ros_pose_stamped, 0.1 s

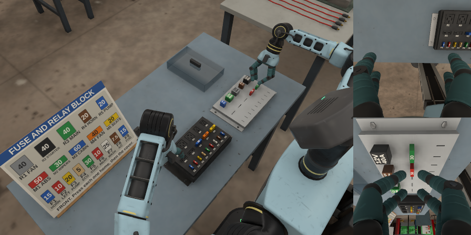R 403 -430 93, 0 46 -89, -100 1 0, 17, tips 18 -17 131, 19 17 131, -19 17 131, -19 -17 131. L 379 201 254, 0 0 -100, 0 -100 0, 112, tips 19 66 131, 19 -66 131, -19 -66 131, -19 66 131. Base. Camera 96 441 1026, 39 -42 -82, -75 -66 -2
right_pose: {position: {x: 0.4032, y: -0.4300, z: 0.0927}, orientation: {x: -0.684, y: 0.689, z: 0.170, w: 0.168}}
right_gripper: {position: 0.0174}
right_thumb: {thumb_x: 0.0183, thumb_y: -0.0169, thumb_z: 0.1313}
right_index: {index_x: 0.0186, index_y: 0.0167, index_z: 0.1312}
right_middle: {middle_x: -0.0186, middle_y: 0.0166, middle_z: 0.1310}
right_ring: {ring_x: -0.0186, ring_y: -0.0165, ring_z: 0.1309}
left_pose: {position: {x: 0.3789, y: 0.2008, z: 0.2542}, orientation: {x: -1.000, y: 0.000, z: 0.001, w: 0.000}}
left_gripper: {position: 0.1117}
left_thumb: {thumb_x: 0.0186, thumb_y: 0.0661, thumb_z: 0.1310}
left_index: {index_x: 0.0186, index_y: -0.0660, index_z: 0.1311}
left_middle: {middle_x: -0.0186, middle_y: -0.0660, middle_z: 0.1311}
left_ring: {ring_x: -0.0186, ring_y: 0.0661, ring_z: 0.1310}
base: {forward: 0.0000, left: 0.0000, turn_left: 0.000}

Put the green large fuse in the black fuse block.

right_pose: {position: {x: 0.4033, y: -0.4360, z: 0.0618}, orientation: {x: -0.685, y: 0.690, z: 0.165, w: 0.165}}
right_gripper: {position: 0.0173}
right_index: {index_x: 0.0186, index_y: 0.0165, index_z: 0.1311}
right_middle: {middle_x: -0.0186, middle_y: 0.0165, middle_z: 0.1306}
right_ring: {ring_x: -0.0186, ring_y: -0.0167, ring_z: 0.1315}
left_pose: {position: {x: 0.3790, y: 0.2010, z: 0.2541}, orientation: {x: -1.000, y: 0.000, z: 0.001, w: 0.000}}
base: {forward: 0.0000, left: 0.0001, turn_left: 0.000}
